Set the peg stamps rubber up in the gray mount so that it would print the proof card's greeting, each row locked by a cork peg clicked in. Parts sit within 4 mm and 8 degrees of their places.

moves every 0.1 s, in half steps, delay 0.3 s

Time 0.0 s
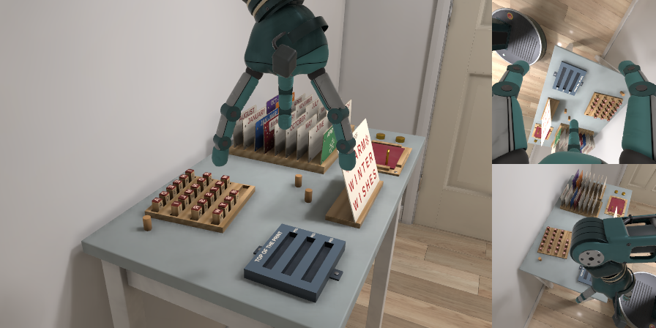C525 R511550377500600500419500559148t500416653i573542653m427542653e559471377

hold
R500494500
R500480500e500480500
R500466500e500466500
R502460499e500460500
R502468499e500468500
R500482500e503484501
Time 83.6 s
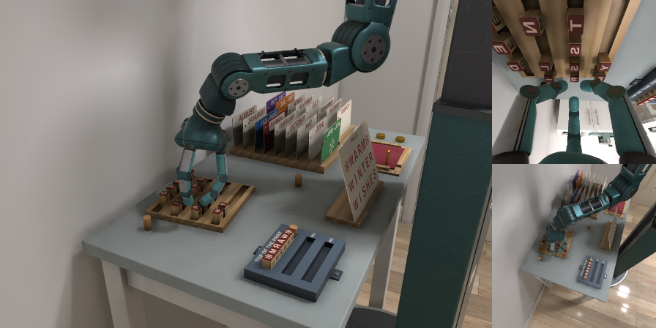C525 R474601435485591462564480426025t500480652i518510653m482510653e556536466

R500514500
R501510502
R500506500t500502500i497498500m503498500
Rt500502499i497498498m503498498
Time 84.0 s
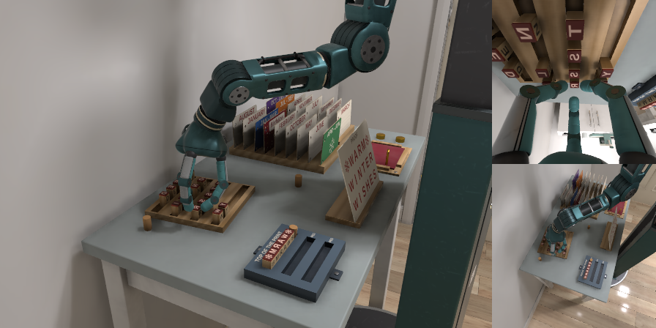C525 R475605435485591462563480425025t500480652i518510653m482510653e555536466

Rt500503499i495497498m505497498
Rt500501500i499500500m501500500
Rt500502499i497498499m503498499
hold
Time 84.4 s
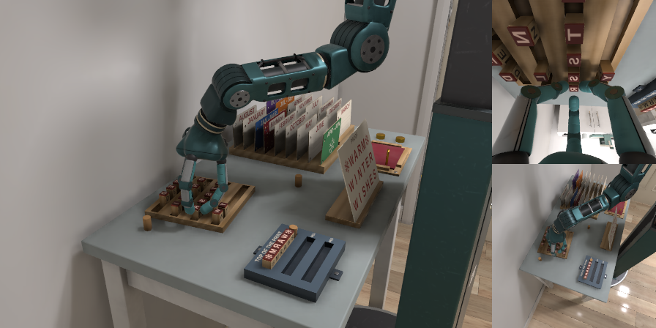C525 R475606435485591462563480425021t500481652i516509652m484509652e555536466

hold
hold
R500488500t500502500
R500476500
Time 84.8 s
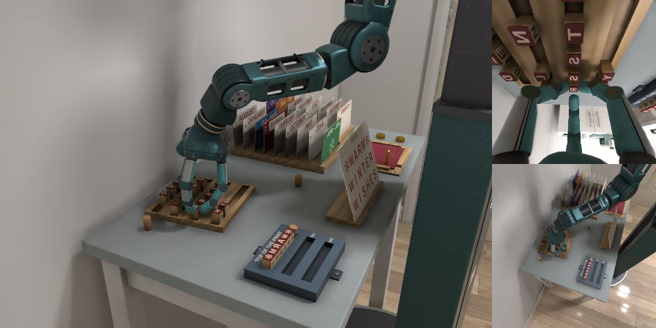C525 R475606435485591462563480425017t500482651i514508652m487507651e555536466

R500466500
R503462498
R516470484
R531482467500502500500
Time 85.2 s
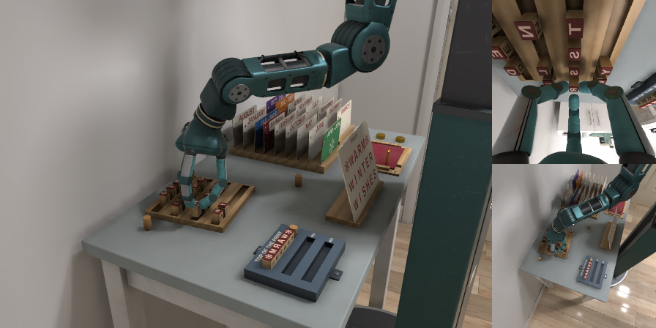C525 R474604435485591462563480425016t500482652i514508652m488507651e556536466

R555488442498504501500
R575490421497506499500
R583492411497508499500
R583496411497506499500
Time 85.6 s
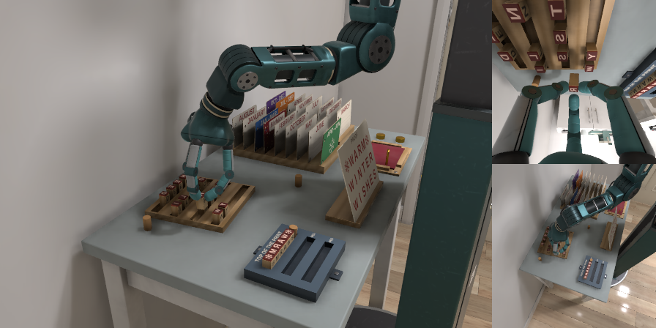C525 R478597432484591463562480425016t500482652i514508652m488507651e558537466

R583500411497506499500
R583502411499506498500
R576504416499506498500
R567508424497506499500
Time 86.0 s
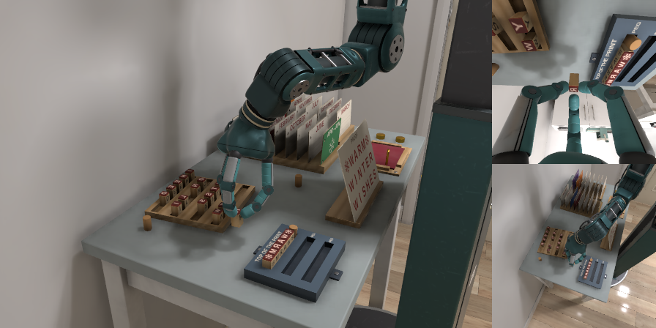C525 R497595411482591462558479421016t500482652i514508652m488507651e563537467

R550510445
R531508467
R514504486499500498500
hold
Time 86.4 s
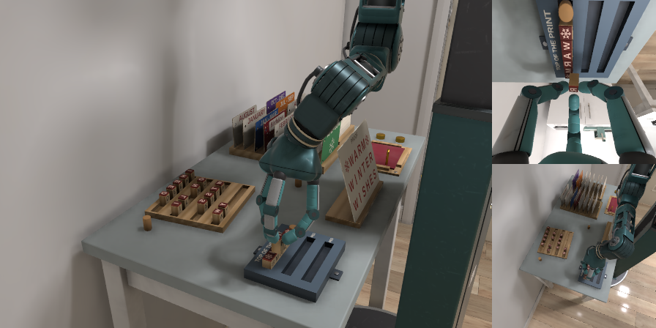C525 R513597394479590462554479419016t500482652i514508652m488507651e562537462

hold
R498512501500498500500
R498524501500496500500
R498524501
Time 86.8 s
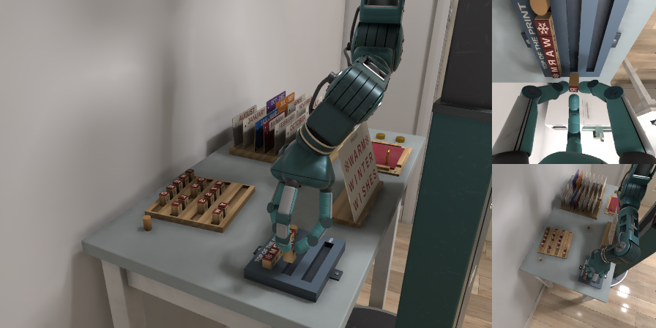C525 R516597391479590462554478419016t500482652i514508652m488507651e562536460

R500516500
R500512500
R500512500
R500512500
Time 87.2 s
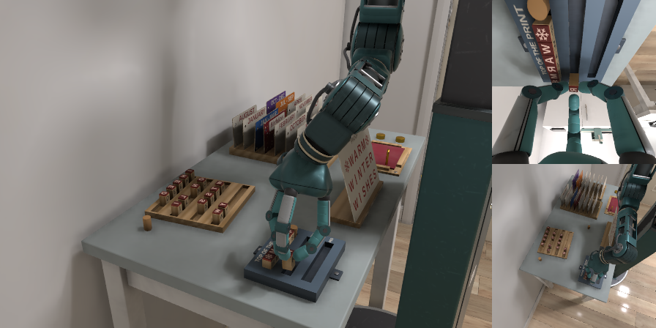C525 R516602391480590462555478420016t500482652i514508652m488507651e562536460

R499512498
R501510497
R499506496
hold
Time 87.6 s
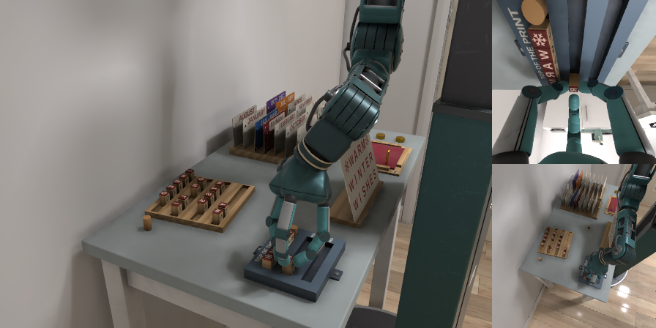C525 R516604391480590462555478420016t500482652i514508652m488507651e562536459

hold
hold
Ri499499500
Rt500501500i499500500
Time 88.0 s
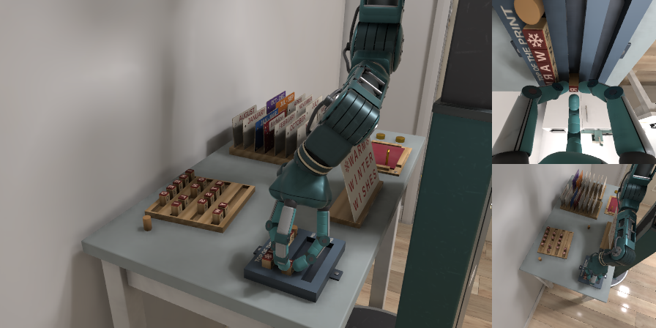C525 R516605391480590462555478420015t500482652i514508652m488507651e561536458

Rt500499500i501500500m499501500
Rt500498500i501501499m498501500
hold
hold
Rt500497500i502501500m498501500
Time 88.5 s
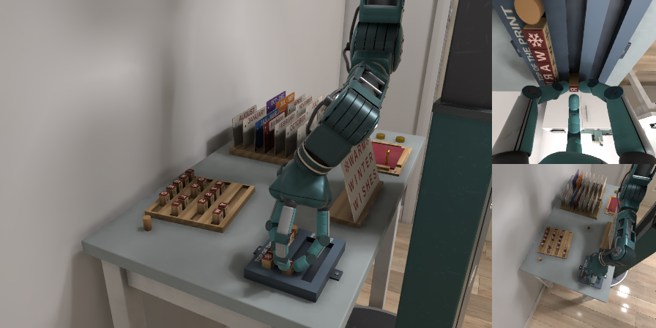C525 R516605391480590462555478420016t500482652i515509652m488507650e561536458

R500498500t500496500
R500494500
R500490500t500496501
R500484500
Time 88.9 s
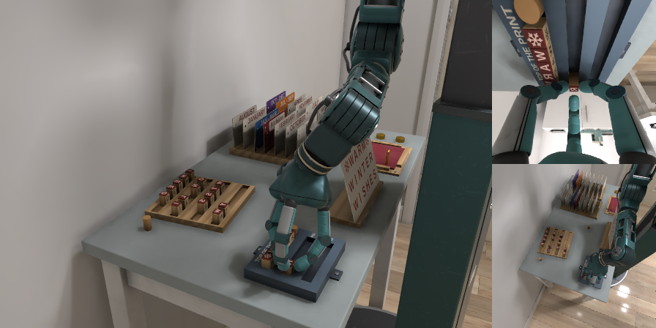C525 R516605391480590462556478420019t500481652i516509651m486508651e561536458

R502476499t500500501m499501500
R494478509t500500501m498501501
R482484524501498502500t500503499i497498499m501499500
R462490552t500502500i500500501m498501502
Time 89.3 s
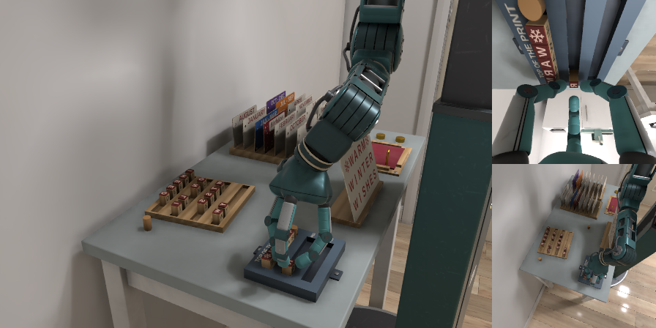C525 R516604391480590462555478420024t500477652i518510651m485509651e562536458

R441492580502496499500t500504499i498499500m501499500
R426494598t500501500i501501501m498501501
R423496601500496500500
R423498601501496502500
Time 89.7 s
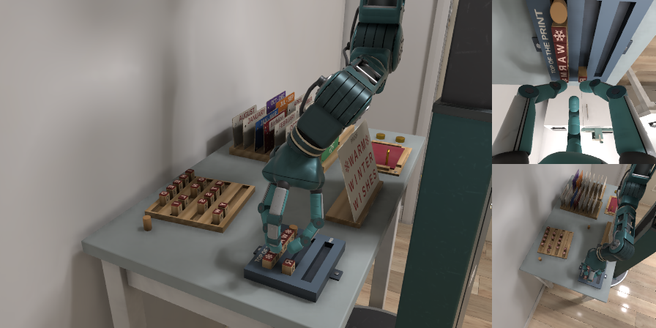C525 R511599396480590462556479420022t500479652i516509651m484509651e563537463

R423500601501496502500
R423500601
R423502601503496501500
R422504603503496501500
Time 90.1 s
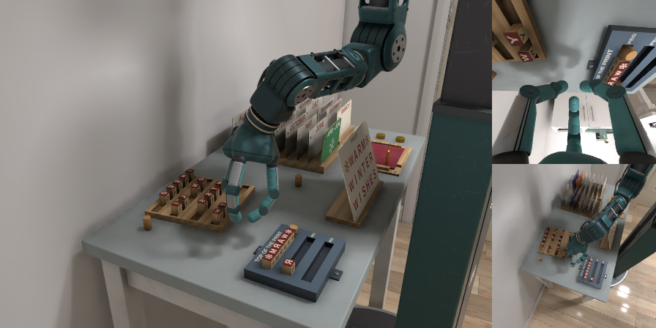C525 R497598415483591462559478422023t500480652i517510652m483510652e565537469

R422506603503496501500
R424506599
R431508591503498501500
R445508573503498501500
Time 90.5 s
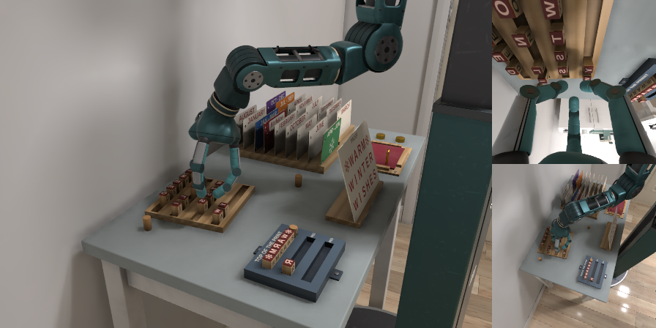C525 R479599440484591462561479424024t500480652i517510652m483510652e561537468

R463508549
R479506526
R494502509501500502500
hold
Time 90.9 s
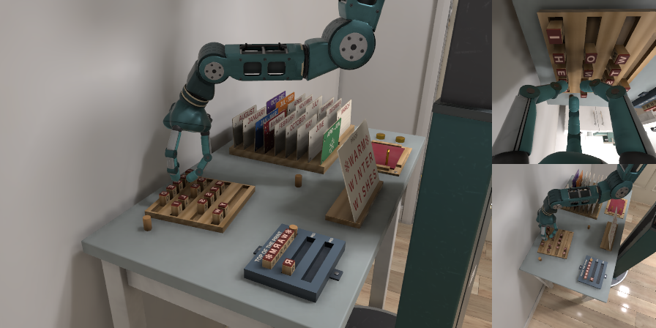C525 R464601460485591462563479425024t500480652i517510652m483510652e549535470

hold
hold
R500510500
R500520500
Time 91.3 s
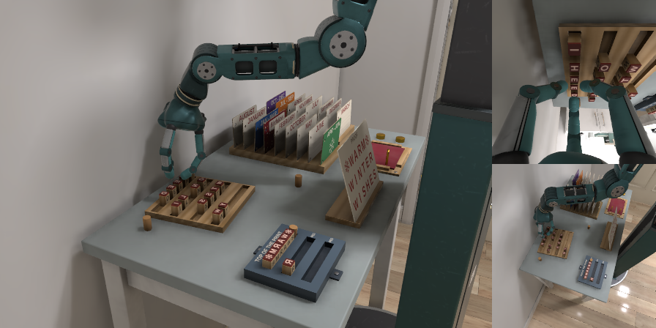C525 R461601463485591462563480425024t500480652i517510652m483510652e547535470

R500520500
R500516500
R500510500
R498504501500498500500t500502500i498499500m502499500
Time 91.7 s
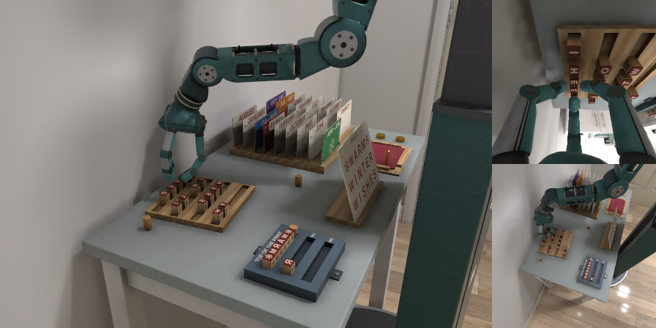C525 R461604463485591462563480425024t500480652i517510652m483510652e546535470

Ri498499499
R500500500t500503499i496498498m504498498
Rt500500501i501500500m499500500
Rt500502499i497498499m503498499
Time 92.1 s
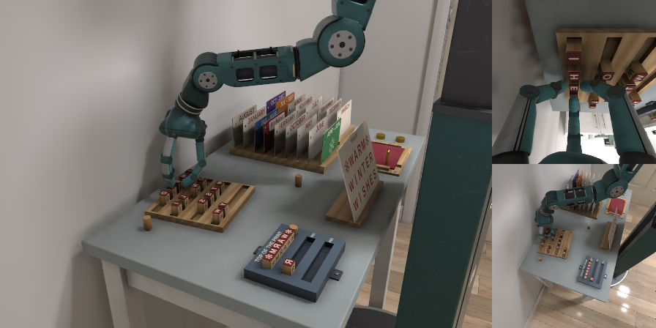C525 R461606463485591462564480426023t500480652i517510652m483510652e546535470

R500500500
Rt500503499
hold
hold
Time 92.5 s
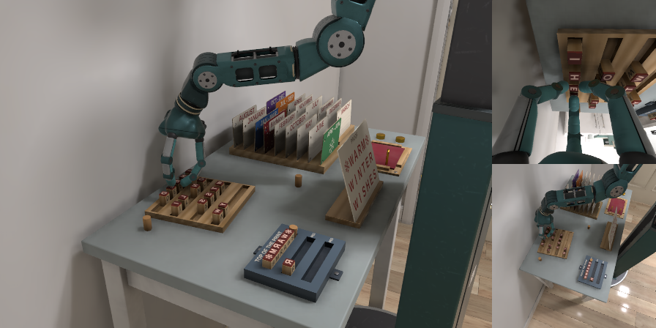C525 R461606463485591462564480426020t500481652i516509651m485509651e546535470

Ri497498499
R500496500
R500484500
R500472500
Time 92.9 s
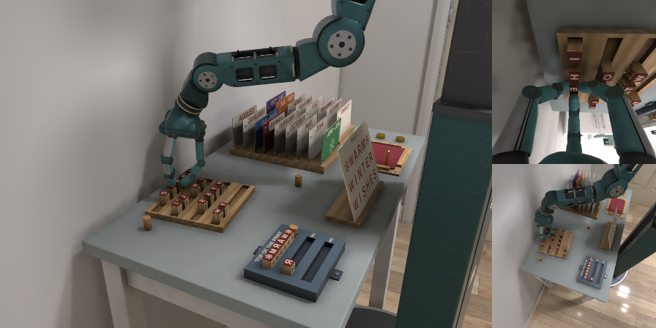C525 R461606463485591462564480426016t500483652i515508651m487507651e546535470

R500460500
R509462492
R522476476500502500500
R542488451500504500500
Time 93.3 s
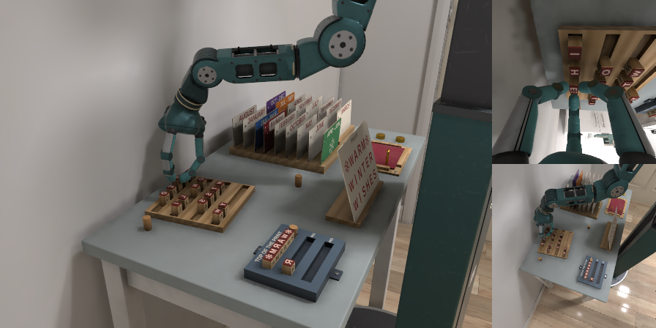C525 R461603463485591462564480426016t500482652i514508651m488507651e546535470

R562490423498504501500
R575492407497504499500
R580494404497504499500
R578496405498504501500
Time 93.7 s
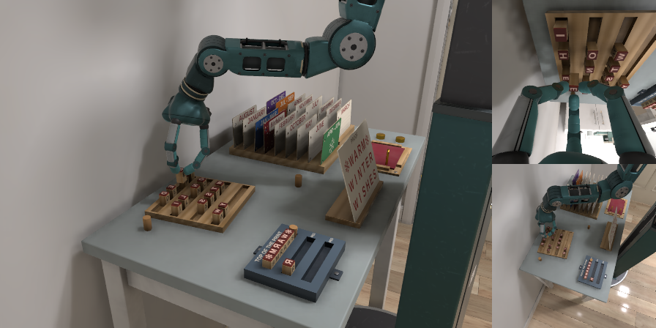C525 R466597458484591463563480425016t500482652i514508651m488507651e552536469

R577498406498504501500
R577500406497504499500
R578502405499504498500
R579502402499504498500
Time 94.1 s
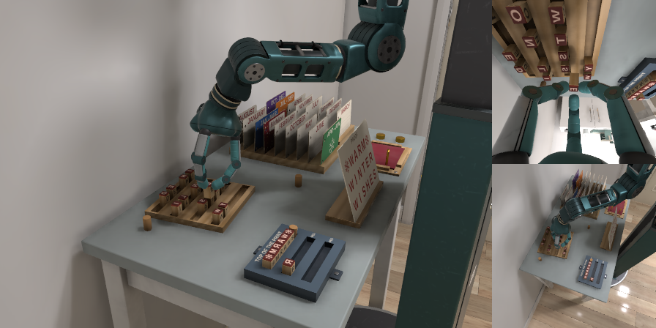C525 R483595437482591463560480423016t500482652i514508651m488507651e565537469

R579504402497504499500
R575504407497504499500
R569506413499504498500
R556508429
